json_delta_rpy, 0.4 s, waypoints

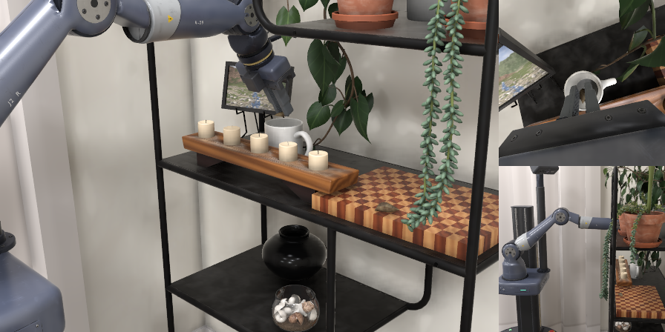R 34 747 127, 3 50 -87, 100 -5 1, 13. Camera 945 -189 438, -70 64 -32, 68 73 -3

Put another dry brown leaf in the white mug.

{"arm": {"position": {"x": -0.4, "y": 5.7, "z": -22.4}, "rotation": {"roll": -2.3, "pitch": 0.0, "yaw": -0.4}, "grip": 0.11}}
